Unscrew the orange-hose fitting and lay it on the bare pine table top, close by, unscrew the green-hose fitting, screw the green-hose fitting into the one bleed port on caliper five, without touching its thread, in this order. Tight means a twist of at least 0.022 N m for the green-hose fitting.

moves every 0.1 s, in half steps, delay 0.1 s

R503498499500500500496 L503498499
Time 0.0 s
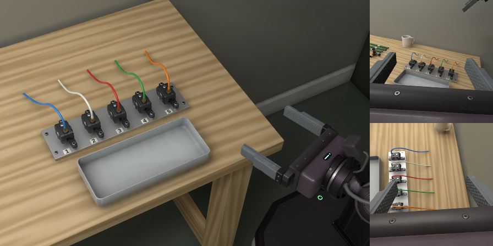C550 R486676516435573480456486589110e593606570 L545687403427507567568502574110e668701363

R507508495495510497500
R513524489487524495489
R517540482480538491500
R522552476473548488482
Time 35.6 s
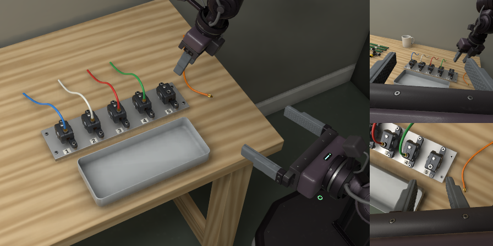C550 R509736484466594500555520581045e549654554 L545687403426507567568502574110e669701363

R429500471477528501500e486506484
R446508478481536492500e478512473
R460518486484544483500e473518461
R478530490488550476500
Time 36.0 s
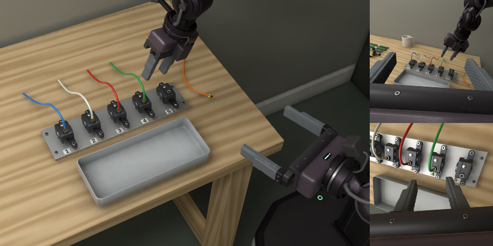C550 R494738479469595494575529560045e545657548 L545687403426507567568502574110e669701363

R488538496491556470500
R496542498494560472500
R501540498497560476497
R503542499498562478497
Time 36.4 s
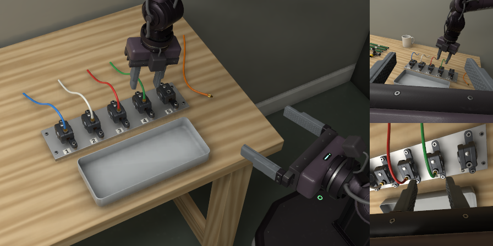C550 R491747478488599497597513519045e540663538 L545687403426507567568502574110e669701363

R503542499499562481493e483512455
R503534499500550487500e486504463
R502520501501534494500
R504510502501516498500
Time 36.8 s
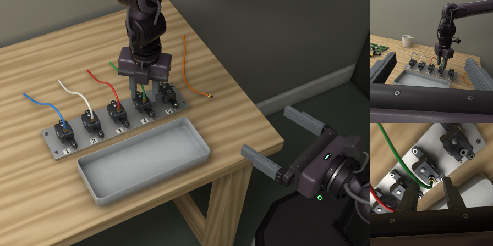C550 R491755478500600499597500478038e538665531 L545687403426507567568502574110e669701363

hold
hold
R503498499500500500500
hold
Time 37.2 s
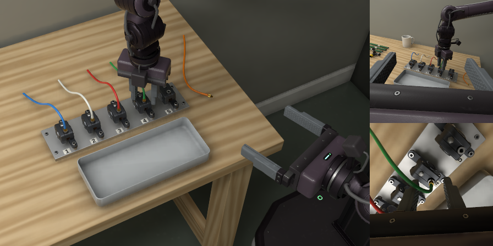C550 R491756478500600500596500473038e538665531 L545687403427507567568502574110e669701363

R503498499500500500488
R502500501
R502500501500500500462
hold
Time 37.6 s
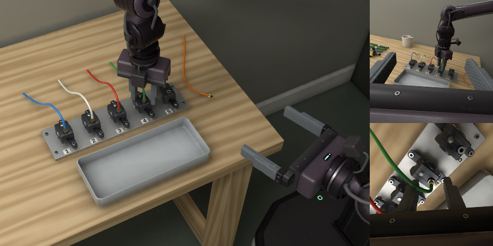C550 R491756478501600500596499473038e538666530 L545687403427507567568502574110e669701363

hold
hold
hold
hold
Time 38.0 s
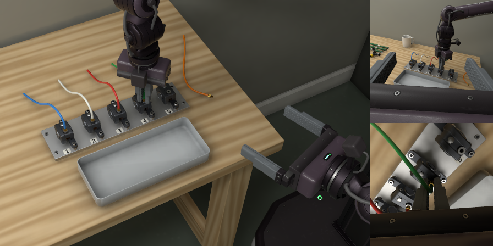C550 R491756478501600500596499473007e538666530 L545687403427507567568502574110e669701363

R503498499499492502500
R503498499499456502500
R503498499502418501500
R503498499502402501500
